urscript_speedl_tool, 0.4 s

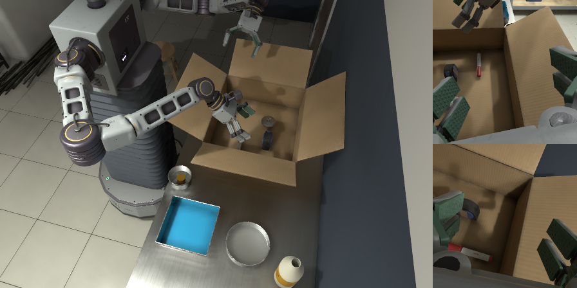R 123 876 728, 73 66 -14, -18 0 -98, 106. L 98 774 1037, -34 59 -73, -94 -30 19, 112. Camera 1997, 1 80 59, 100 -1 0

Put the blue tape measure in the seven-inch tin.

speedl(in_tool([-0.026, -0.161, 0.141, -0.10, 0.01, 0.07]), a=5) # right
rq_move(14) # right
speedl(in_tool([-0.001, 0.000, -0.001, 0.00, 0.00, 0.00]), a=5) # left
rq_move(0) # left
